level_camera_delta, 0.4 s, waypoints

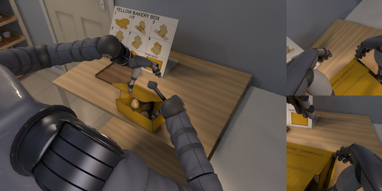R 52 634 628, -40 84 37, 70 1 72, 86, tips 19 -4 125, 21 97 126, 4 96 125, -12 97 122, -27 97 106. L -18 529 675, 6 100 0, -80 5 -60, 96, tips 15 20 118, 21 -114 119, 4 -115 121, -12 -116 116, -28 -113 96. Base. Camera 1500, -3 66 75, 100 5 0

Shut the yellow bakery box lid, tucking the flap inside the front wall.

R498513500499500499484t496510501i500495500m500498500r500500500l500499500 L478571474501500498500t500504499i500500500m500500500r500500500l500500500
